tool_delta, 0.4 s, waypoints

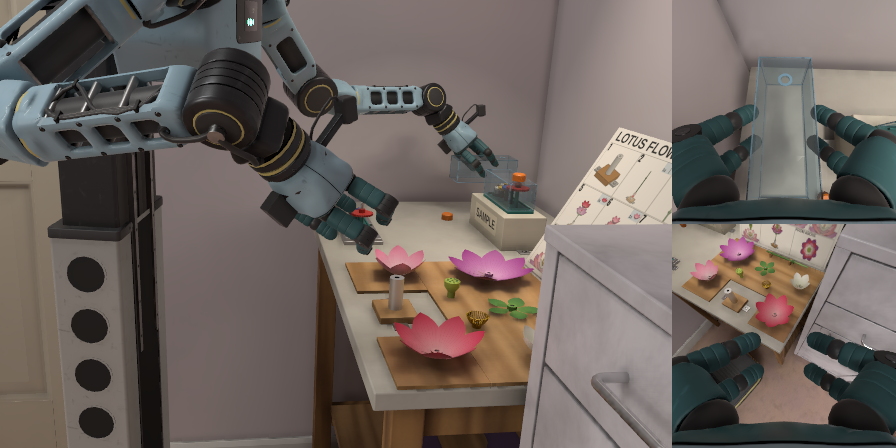R 37 221 708, 59 67 45, 62 0 -79, 41, tips 19 -28 113, 19 28 113, -19 28 113, -19 -29 113. L 368 330 1612, 70 71 11, 16 0 -99, 49, tips 19 33 121, 19 -32 120, -19 -32 120, -19 33 120. Base. Camera 1218, 1 29 96, 100 -4 0

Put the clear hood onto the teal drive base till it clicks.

R504499497500500500499t500500500i500501500m500500500r500500500 L451543426464500537485t500478492i500532485m500532485r500467484 B500500500
